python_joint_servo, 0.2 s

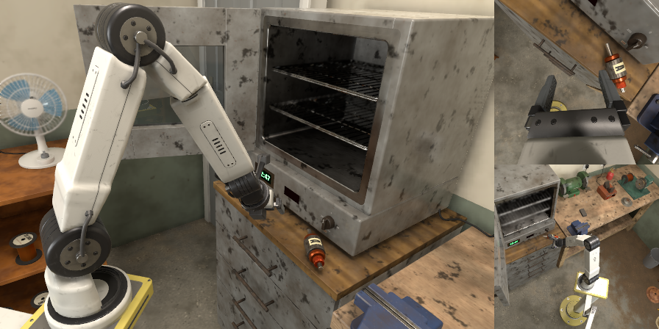R joints 44 17 133 115 20 24, 457 -252 132, 64 -18 -75, -4 -98 20, 67. Camera -247 -339 610, 88 17 -45, 21 -98 3
arm.servo_j([0.764, 0.303, 2.329, 2.016, 0.347, 0.415])
arm.gripper.move(0.067)

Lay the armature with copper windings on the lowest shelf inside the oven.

arm.servo_j([0.881, 0.436, 2.236, 2.051, 0.441, 0.280])
